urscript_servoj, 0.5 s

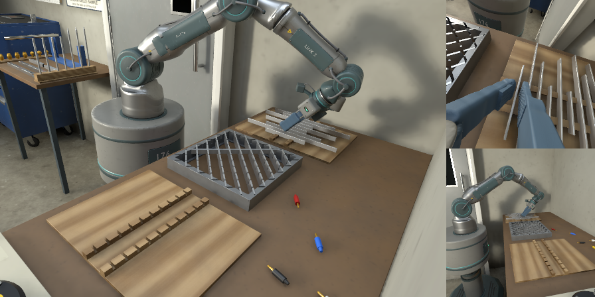R joints -24 51 73 12 94 16, 487 264 877, -64 -6 -76, -8 100 -1, 11. Torso joints 96. Base. Camera 954 -575 1273, -59 66 -47, 72 69 6
servoj([-0.4247, 0.8911, 1.2735, 0.2114, 1.6479, 0.2872])
rq_move(224)
set_torso([0.096])
set_base([0.000, 0.000, 0.0000])

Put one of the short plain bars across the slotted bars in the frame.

servoj([-0.4208, 0.8982, 1.2845, 0.2231, 1.6296, 0.2825])
set_base([0.000, 0.000, 0.0001])
